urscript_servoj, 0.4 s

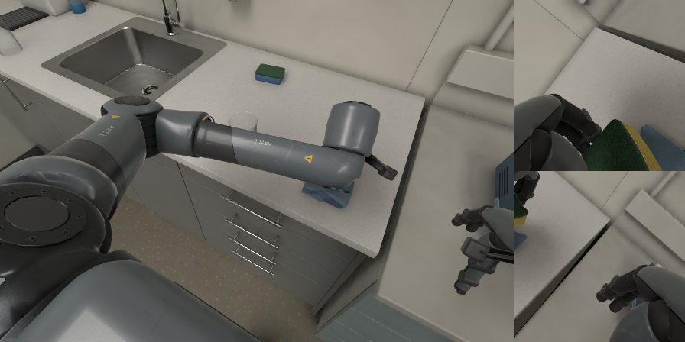R joints 127 89 -128 139 -118 52 -98, 421 -169 141, 0 0 -100, 100 3 0, 96, tips 17 -11 123, 29 104 124, 6 105 125, -13 41 67. L joints 52 47 -66 118 28 -90 70, 552 80 82, 0 20 -98, -100 7 1, 45, tips 17 -14 123, 26 -75 124, 6 -76 125, -13 -41 63. Torso joints 718. Camera 115 37 556, 53 31 -79, 50 -87 0
servoj([2.2117, 1.5530, -2.2410, 2.4311, -2.0659, 0.8989, -1.7174]) # right
rq_move(0) # right
set_thumb([0.017, -0.011, 0.123]) # right
set_index([0.029, 0.104, 0.124]) # right
set_middle([0.006, 0.105, 0.125]) # right
set_ring([-0.013, 0.041, 0.067]) # right
servoj([0.9123, 0.8241, -1.1467, 2.0677, 0.4926, -1.5650, 1.2194]) # left
rq_move(135) # left
set_thumb([0.017, -0.014, 0.123]) # left
set_index([0.026, -0.075, 0.124]) # left
set_middle([0.006, -0.076, 0.125]) # left
set_ring([-0.013, -0.041, 0.063]) # left
set_torso([0.718])

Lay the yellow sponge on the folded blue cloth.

servoj([2.2123, 1.5527, -2.2406, 2.4323, -2.0661, 0.9001, -1.7161]) # right
rq_move(1) # right
set_index([0.029, 0.105, 0.124]) # right
servoj([0.8856, 0.7685, -1.1999, 1.9900, 0.4229, -1.5148, 1.2403]) # left
rq_move(173) # left
set_thumb([0.017, -0.020, 0.123]) # left
set_index([0.026, -0.073, 0.124]) # left
set_middle([0.006, -0.074, 0.125]) # left
set_ring([-0.013, -0.041, 0.062]) # left
